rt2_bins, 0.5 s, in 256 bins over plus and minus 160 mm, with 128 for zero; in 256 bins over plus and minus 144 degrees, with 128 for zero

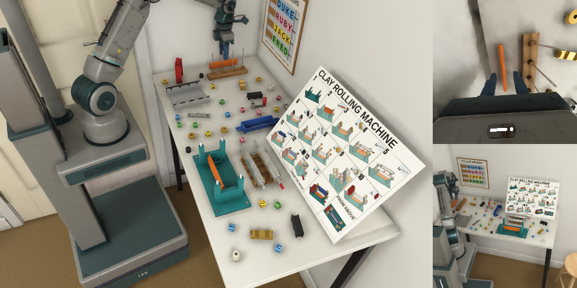R 628 173 63, 0 0 -100, -15 -99 0, 37. Camera 25 -932 796, 32 62 -72, 89 -46 0

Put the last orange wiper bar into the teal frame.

0 128 127 96 128 128 128 169
